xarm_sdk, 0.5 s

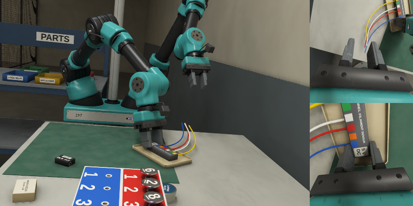R 767 142 26, 29 19 -94, 55 -83 0, 35. L 608 312 205, 57 10 -82, 12 -99 -3, 30. Camera 1673 12 347, -97 13 -20, 11 99 10
right.set_servo_cartesian([767.5, 142.3, 25.8, 179.8, -20.5, 33.6])
right.set_gripper_position(315)
left.set_servo_cartesian([608.4, 311.6, 205.0, -177.8, -35.1, 5.7])
left.set_gripper_position(273)

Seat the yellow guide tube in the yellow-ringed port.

right.set_servo_cartesian([766.4, 141.5, 32.9, 179.8, -20.4, 33.7])
right.set_gripper_position(410)
left.set_servo_cartesian([608.6, 311.5, 205.0, -177.8, -35.1, 5.7])
